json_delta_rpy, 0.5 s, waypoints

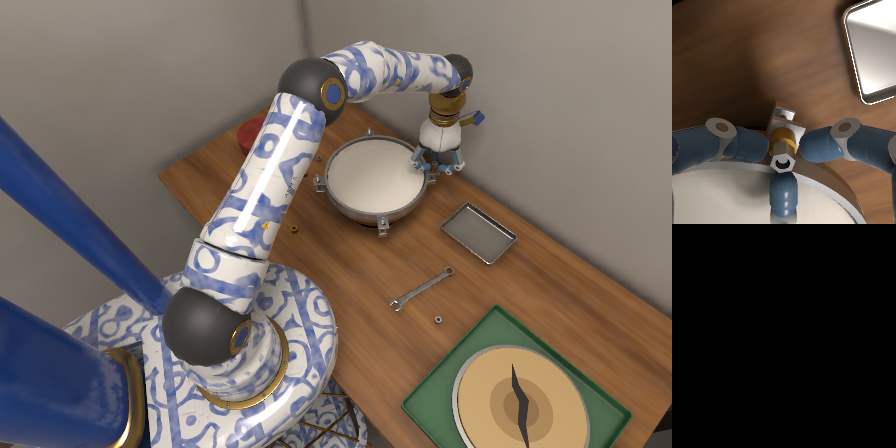R 571 302 889, -1 -1 -100, -48 -88 1, 22, tips 0 -20 132, 17 9 133, -16 9 132. Base. Camera 191 -252 1642, 13 54 -83, 94 -33 -7

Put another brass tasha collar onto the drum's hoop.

{"arm": {"position": {"x": -19.5, "y": 15.3, "z": 26.8}, "rotation": {"roll": 0.2, "pitch": 0.0, "yaw": 8.5}, "grip": 0.18, "thumb": {"thumb_x": 0.0, "thumb_y": -0.5, "thumb_z": 0.0}, "index": {"index_x": 0.8, "index_y": 0.6, "index_z": 0.0}, "middle": {"middle_x": -0.7, "middle_y": 0.3, "middle_z": 0.0}}, "base": {"forward": 0.4, "left": -0.2, "turn_left": 0.0}}
